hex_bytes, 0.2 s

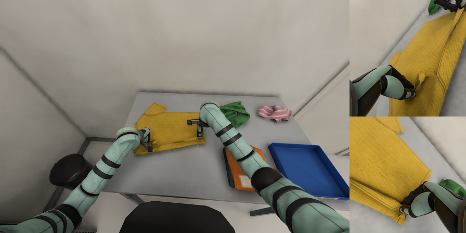R 123 576 359, -3 91 -42, 7 42 91, 0, tips 13 32 105, 18 41 105, 3 40 105. L -142 584 337, 0 100 0, -17 0 -98, 0, tips 12 -31 106, 16 -42 105, 4 -40 107. Base. Camera 605, -1 76 65, 100 1 0

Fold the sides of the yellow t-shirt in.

800800800800800800FE48008008008008008008008008007F77DF7937E1807800FFF800800800800800800800800800800800800
